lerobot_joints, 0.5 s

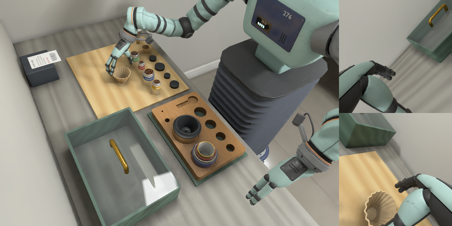R joints 28 24 5 102 59 -102 31, 544 -292 851, 0 1 -100, 99 17 1, 81, tips 13 -10 103, 20 89 104, 6 89 105. L joints 46 101 -39 118 91 -63 61, 480 382 1000, 0 0 -100, -100 0 0, 81, tips 13 10 103, 18 -89 104, 3 -89 105. Torso joints 233. Base. Camera 814 417 1529, -37 -49 -79, -85 53 8
{"right_j1.pos": 27.7, "right_j2.pos": 24.5, "right_j3.pos": 5.0, "right_j4.pos": 102.3, "right_j5.pos": 58.6, "right_j6.pos": -101.6, "right_j7.pos": 31.5, "right_grip.pos": 100, "right_thumb_x.pos": 13.2, "right_thumb_y.pos": -10.4, "right_thumb_z.pos": 102.7, "right_index_x.pos": 20.1, "right_index_y.pos": 89.5, "right_index_z.pos": 104.1, "right_middle_x.pos": 5.6, "right_middle_y.pos": 89.3, "right_middle_z.pos": 105.5, "left_j1.pos": 45.9, "left_j2.pos": 100.5, "left_j3.pos": -38.7, "left_j4.pos": 118.2, "left_j5.pos": 91.5, "left_j6.pos": -62.6, "left_j7.pos": 60.6, "left_grip.pos": 100, "left_thumb_x.pos": 12.7, "left_thumb_y.pos": 10.3, "left_thumb_z.pos": 103.3, "left_index_x.pos": 17.8, "left_index_y.pos": -89.0, "left_index_z.pos": 104.3, "left_middle_x.pos": 3.4, "left_middle_y.pos": -89.5, "left_middle_z.pos": 105.3, "t1.pos": 232.6, "forward.pos": 0.0, "left.pos": 0.0, "turn_left.pos": 0.0}

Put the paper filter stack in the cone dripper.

{"right_j1.pos": 30.5, "right_j2.pos": 9.0, "right_j3.pos": 17.8, "right_j4.pos": 102.8, "right_j5.pos": 50.0, "right_j6.pos": -109.7, "right_j7.pos": 20.4, "right_grip.pos": 100, "right_thumb_x.pos": 13.0, "right_thumb_y.pos": -11.0, "right_thumb_z.pos": 102.3, "right_index_x.pos": 20.5, "right_index_y.pos": 89.9, "right_index_z.pos": 104.0, "right_middle_x.pos": 5.5, "right_middle_y.pos": 89.5, "right_middle_z.pos": 105.5, "left_j1.pos": 45.9, "left_j2.pos": 100.6, "left_j3.pos": -38.6, "left_j4.pos": 118.2, "left_j5.pos": 91.5, "left_j6.pos": -62.5, "left_j7.pos": 60.6, "left_grip.pos": 100, "left_thumb_x.pos": 12.7, "left_thumb_y.pos": 10.3, "left_thumb_z.pos": 103.3, "left_index_x.pos": 17.8, "left_index_y.pos": -89.0, "left_index_z.pos": 104.3, "left_middle_x.pos": 3.4, "left_middle_y.pos": -89.5, "left_middle_z.pos": 105.3, "t1.pos": 232.1, "forward.pos": 0.0, "left.pos": 0.1, "turn_left.pos": 0.0}
